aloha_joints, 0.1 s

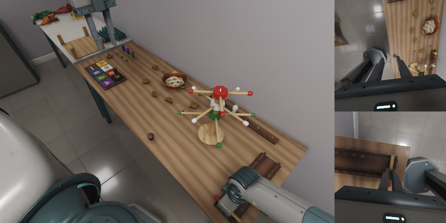R joints 80 72 -123 128 -121 61 -6, 373 -392 34, 0 0 -100, -95 32 0, 11. L joints 128 42 -104 108 120 -93 136, 521 210 498, 0 0 -100, 95 -31 0, 44. Torso joints 764. Base. Camera 113 -325 803, 56 39 -74, 52 -85 -5
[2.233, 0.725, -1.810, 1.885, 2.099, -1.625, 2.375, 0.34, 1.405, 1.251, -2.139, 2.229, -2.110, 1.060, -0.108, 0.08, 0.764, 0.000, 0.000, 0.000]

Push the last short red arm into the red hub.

[2.233, 0.726, -1.810, 1.885, 2.099, -1.625, 2.374, 0.34, 1.520, 1.273, -2.096, 2.266, -1.975, 1.155, -0.154, 0.00, 0.763, 0.000, 0.000, 0.000]
